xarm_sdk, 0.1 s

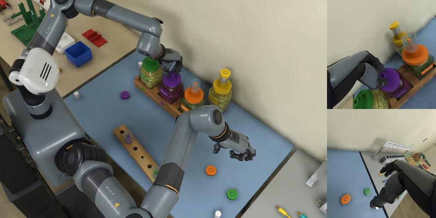R 499 -420 250, -1 -1 -100, 71 -70 0, 85, tips 17 -4 124, 28 97 125, 6 98 124, -13 40 66. L 583 18 199, 1 -1 -100, -100 0 -1, 17, tips 17 -29 123, 25 -64 124, 6 -62 125, -14 -43 57. Base. Camera -1 -706 1207, 35 47 -81, 81 -58 1
right.set_servo_cartesian([499.2, -420.1, 250.4, -179.7, 0.9, 45.5])
right.set_gripper_position(755)
right.move_thumb(16.8, -4.2, 123.6)
right.move_index(28.2, 97.4, 125.2)
right.move_middle(5.6, 97.7, 124.4)
right.move_ring(-13.1, 40.2, 66.4)
left.set_servo_cartesian([583.2, 18.4, 198.5, -179.6, -0.3, -89.8])
left.set_gripper_position(154)
left.move_thumb(17.1, -29.1, 123.3)
left.move_index(25.0, -63.9, 124.4)
left.move_middle(5.6, -62.2, 124.8)
left.move_ring(-13.6, -43.0, 56.6)
base.move(0.0, 0.0, 0.0)

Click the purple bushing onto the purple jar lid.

right.set_servo_cartesian([499.0, -420.0, 250.5, -179.7, 0.9, 45.5])
right.move_thumb(16.9, -4.2, 123.6)
right.move_index(27.8, 96.7, 125.2)
right.move_middle(5.6, 97.9, 124.4)
right.move_ring(-13.2, 40.0, 65.9)
left.set_servo_cartesian([582.5, 18.9, 197.3, -179.6, -0.3, -89.8])
left.set_gripper_position(24)
left.move_thumb(18.2, -37.0, 121.3)
left.move_index(25.1, -60.2, 123.4)
left.move_middle(5.6, -59.0, 123.3)
left.move_ring(-13.5, -43.1, 56.5)
